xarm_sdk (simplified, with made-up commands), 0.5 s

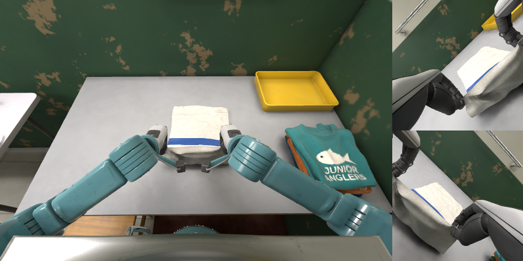R 390 -91 107, 8 0 -100, 100 0 8, 0, tips 16 43 122, 21 57 124, 5 57 124. L 389 102 106, 8 0 -100, -100 0 -8, 0, tips 15 -42 123, 17 -56 125, 5 -54 124. Base. Head 0 56. Camera 130 0 594, 56 0 -83, 0 -100 0
right.set_servo_cartesian([389.7, -90.7, 106.9, 175.3, 0.2, 90.0])
right.set_gripper_position(0)
right.move_thumb(16.3, 43.5, 121.6)
right.move_index(21.4, 57.5, 124.2)
right.move_middle(4.6, 57.3, 123.9)
left.set_servo_cartesian([388.6, 102.3, 106.1, -175.7, 0.0, -90.0])
left.set_gripper_position(0)
left.move_thumb(14.6, -42.2, 122.5)
left.move_index(16.9, -56.3, 124.8)
left.move_middle(4.5, -54.2, 123.8)
base.move(0.0, 0.0, 0.0)
head.move(0.0, 56.1)

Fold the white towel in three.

right.set_servo_cartesian([427.9, -91.1, 75.1, 179.5, 0.4, 90.0])
right.move_thumb(18.2, 61.4, 113.4)
right.move_index(19.8, 43.5, 118.7)
right.move_middle(4.7, 51.4, 121.1)
left.set_servo_cartesian([428.1, 102.7, 74.8, -179.7, 0.1, -89.9])
left.move_thumb(18.5, -62.8, 113.2)
left.move_index(19.5, -38.4, 117.0)
left.move_middle(4.7, -49.2, 121.4)
base.move(0.1, 0.0, 0.0)
